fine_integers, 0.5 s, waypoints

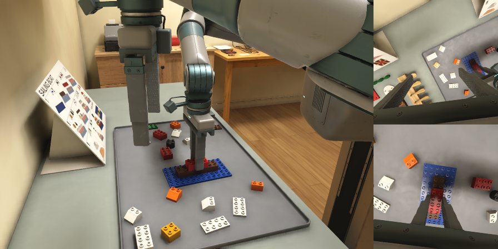R 482 106 844, 0 0 -100, 35 -94 0, 31. L 574 351 1090, 0 0 -100, 0 -100 0, 128. Camera 487 804 1295, 3 -91 -42, -100 -4 0
48222,10650,84425,30900,5537,60,3071,57391,35062,109021,-31411,-6,9,12800

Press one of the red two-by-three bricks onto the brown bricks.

48221,10523,85934,30908,5432,31,4271,57311,35066,109109,-31403,2,-7,12800
